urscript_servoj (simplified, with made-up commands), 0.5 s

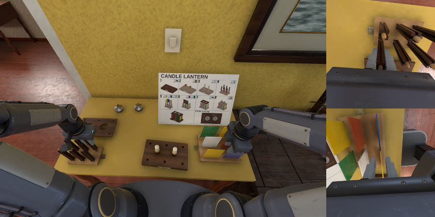R joints 7 4 1 130 -27 48 -77, 308 -264 955, 0 0 -100, -100 0 0, 22. L joints 19 10 -8 123 -26 40 -7, 319 361 914, 0 0 -100, -1 100 0, 16. Torso joints 520. Base. Camera 48 4 1527, 62 3 -78, 5 -100 0
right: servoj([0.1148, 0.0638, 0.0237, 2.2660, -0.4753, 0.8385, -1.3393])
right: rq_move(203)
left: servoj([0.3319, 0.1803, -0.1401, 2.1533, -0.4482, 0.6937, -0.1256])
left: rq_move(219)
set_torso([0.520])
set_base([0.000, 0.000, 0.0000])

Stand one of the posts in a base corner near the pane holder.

left: servoj([0.1079, 0.1366, 0.0052, 2.1157, -0.4484, 0.9061, 0.1797])
left: rq_move(240)
set_base([0.000, 0.000, -0.0002])
